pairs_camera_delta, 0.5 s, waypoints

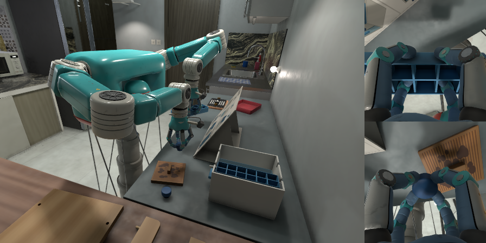R -8 93 739, 1 92 38, -96 11 -25, 27, tips 0 -19 121, 19 0 122, 0 21 122, -22 0 122. L 36 -45 881, -5 90 42, -17 41 -90, 41, tips 0 25 122, 25 0 122, 0 -29 122, -30 0 122. Base. Camera 504, 4 -91 -42

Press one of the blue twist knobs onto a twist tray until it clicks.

R: rotation rx=-0.3 ry=-0.2 rz=-0.3 grip=-14 thumb thumb_x=+0 thumb_y=+15 thumb_z=-8 index index_x=-21 index_y=+1 index_z=-12 middle middle_x=-3 middle_y=-26 middle_z=-16 ring ring_x=+26 ring_y=+1 ring_z=-16 | L: rotation rx=+0.1 ry=-0.3 rz=-0.3 grip=-15 thumb thumb_x=+0 thumb_y=-14 thumb_z=-6 index index_x=-31 index_y=-9 index_z=-17 middle middle_x=+2 middle_y=+35 middle_z=-20 ring ring_x=+32 ring_y=-9 ring_z=-18 | base forward=+15 left=+11 turn_left=-16.1
